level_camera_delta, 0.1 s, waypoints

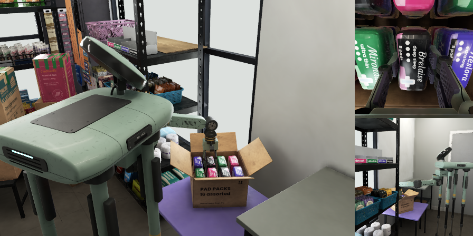R 170 923 1454, 0 100 -6, -100 0 -3, 45. Base. Camera 1641, -1 40 92, 100 2 0

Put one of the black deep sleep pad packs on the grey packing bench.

R500470500501501500499 B500499500
